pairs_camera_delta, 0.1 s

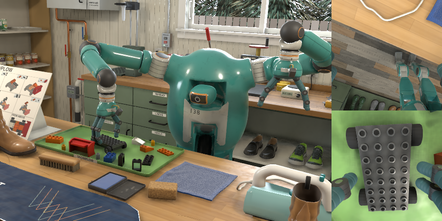R -230 104 1450, -3 96 26, -64 18 -75, 76, tips 0 -47 146, 12 46 147, -12 46 147. L 392 -22 1222, -3 97 26, -99 -7 15, 126, tips 0 75 145, 12 -74 147, -12 -74 147. Base. Camera 541, 4 -96 -26

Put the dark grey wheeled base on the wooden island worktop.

R: position x=+0 y=+9 z=+2 grip=+1 thumb thumb_x=+0 thumb_y=+0 thumb_z=+0 index index_x=+0 index_y=+0 index_z=+0 middle middle_x=+0 middle_y=+0 middle_z=+0 | L: position x=+0 y=+0 z=+0 | base forward=+0 left=+0 turn_left=+0.0
